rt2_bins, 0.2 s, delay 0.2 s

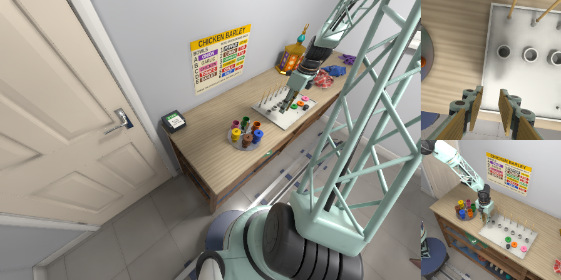R 694 -309 131, -1 2 -100, 57 -82 -2, 32. Base. Camera 52 205 736, 58 -4 -81, -7 -100 0

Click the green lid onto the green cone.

0 151 98 121 128 128 128 208 128 128 128
